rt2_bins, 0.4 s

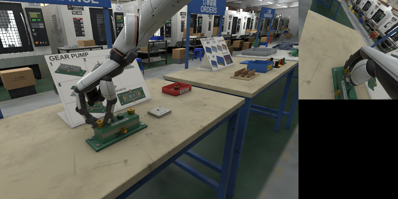R 654 331 81, 0 0 -100, 45 89 -1, 15, tips 21 47 177, 34 83 178, 8 84 178, -14 58 83, -30 58 75. Camera 150 441 336, 80 -47 -36, -52 -86 -4

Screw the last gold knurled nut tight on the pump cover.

0 128 128 128 128 128 60 254 128 128 128 128 128 128 128 128 128 128 130 126 127 129 126
